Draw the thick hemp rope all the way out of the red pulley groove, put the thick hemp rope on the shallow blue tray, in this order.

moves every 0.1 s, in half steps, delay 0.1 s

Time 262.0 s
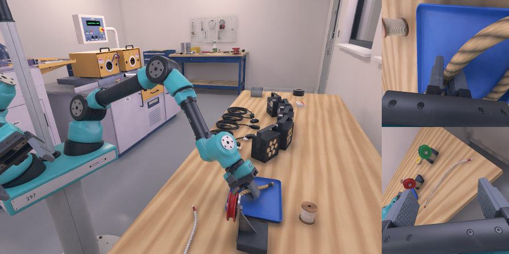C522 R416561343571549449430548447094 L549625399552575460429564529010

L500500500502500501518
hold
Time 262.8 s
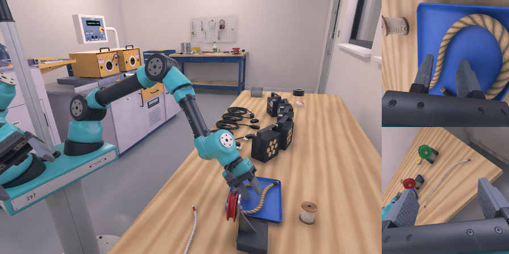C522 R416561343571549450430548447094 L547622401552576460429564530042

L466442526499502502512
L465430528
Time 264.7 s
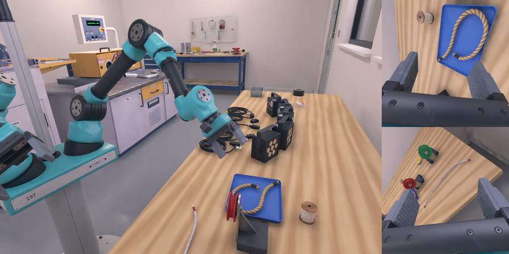C522 R416561343571549449430548447094 L532587412554573458431567528080

done
